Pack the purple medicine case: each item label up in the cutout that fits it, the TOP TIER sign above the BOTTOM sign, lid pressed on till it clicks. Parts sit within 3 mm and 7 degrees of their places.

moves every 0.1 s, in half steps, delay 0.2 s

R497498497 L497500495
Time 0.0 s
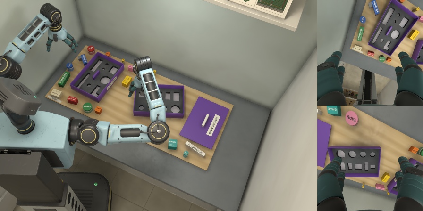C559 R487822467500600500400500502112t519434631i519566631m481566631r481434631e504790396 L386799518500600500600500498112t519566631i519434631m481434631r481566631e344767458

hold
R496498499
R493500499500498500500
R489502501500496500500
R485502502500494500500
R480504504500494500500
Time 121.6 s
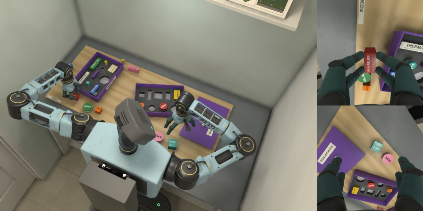C559 R533836429500600500405500468112t519434631i519566631m481566631r481434631e592797384 L392861489500600500534500594021t518518631i519481631m481482630r481519630e360783423

L639456509500540500500
L644464507500540500500
L646470507500542500500
L648476508500542500500
L648480508501542499500e578536596
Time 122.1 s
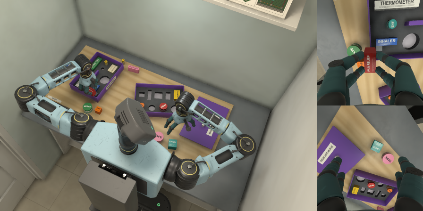C559 R533836429500600500405500468112t519434631i519566631m481566631r481434631e592797384 L415851491499600500554500584021t518518631i519481631m481482630r481519630e364788434

L648484508501540499500e586528593
L648486508501540499500
L651490508501542499500
L649492507500542500500
L649496507500542500500
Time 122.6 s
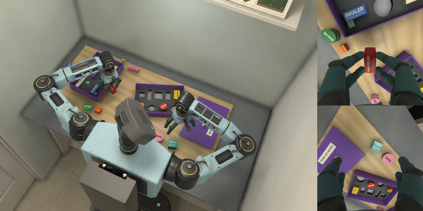C559 R533836429500600500405500468112t519434631i519566631m481566631r481434631e592797384 L447848493499600500577500564021t518518631i519481631m481482630r481519630e379794452

L649498507501542499500
L648500508501542499500
L648504508501542499500
L648506508501542499500
L648510508501542499500
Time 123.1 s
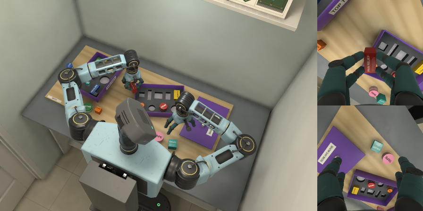C559 R533836429500600500405500468112t519434631i519566631m481566631r481434631e592797384 L473847495499600500591501542021t518518631i519481631m481482630r481519630e403798466

L648512508503542497500
L646518507503540497500
L642524509503540497500
L628532507501536499500
L608540508503532497500
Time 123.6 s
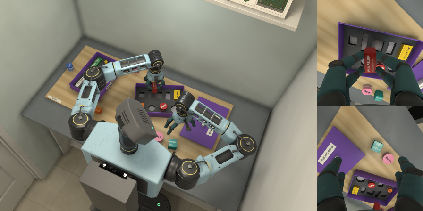C559 R533836429500600500405500468112t519434631i519566631m481566631r481434631e592797384 L502849497499600500599501515021t518518631i519481631m481482630r481519630e431799469

L571542504
L540540503503512497500
L514530502
hold
hold
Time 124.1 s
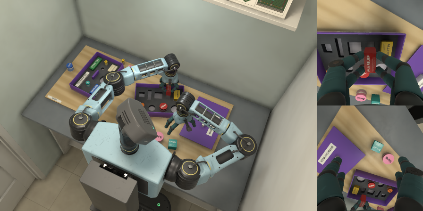C559 R533836429500600500405500468112t519434631i519566631m481566631r481434631e592797384 L522856498499600500600501496021t518518631i519481631m481482630r481519630e453799463

hold
hold
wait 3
L494498498
hold
L494500498
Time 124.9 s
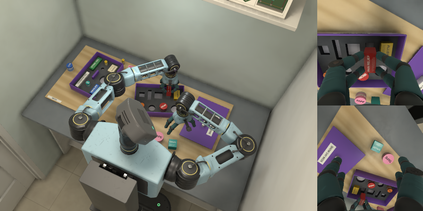C559 R533836429500600500405500468112t519434631i519566631m481566631r481434631e592797384 L522859499500600500600500495021t518518631i519481631m481482630r481519630e454800463

hold
hold
hold
L497510500
L497524500
L497538500
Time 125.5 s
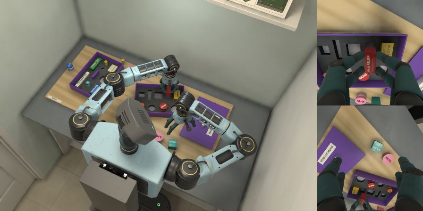C559 R533836429500600500405500468112t519434631i519566631m481566631r481434631e592797384 L522859499500600500600500495021t518518631i519481631m481482630r481519630e453800463

L499544499
L499542499
L499536499
L497530500500500500500
L499526499
